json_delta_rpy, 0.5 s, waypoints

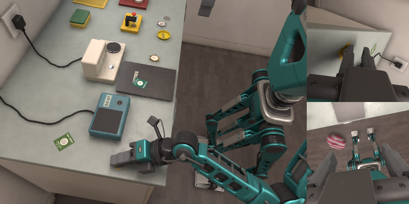R 408 25 336, 0 0 -100, 0 -100 0, 94. L 563 380 24, 80 15 -58, 57 11 82, 19. Camera 491 556 626, 0 -55 -83, -98 -15 9

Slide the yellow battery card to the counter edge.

{"right": {"position": {"x": 0.4, "y": 0.4, "z": 0.0}}, "left": {"position": {"x": -101.4, "y": -19.5, "z": -4.9}, "rotation": {"roll": 0.2, "pitch": -0.1, "yaw": -14.7}, "grip": 0.21}}
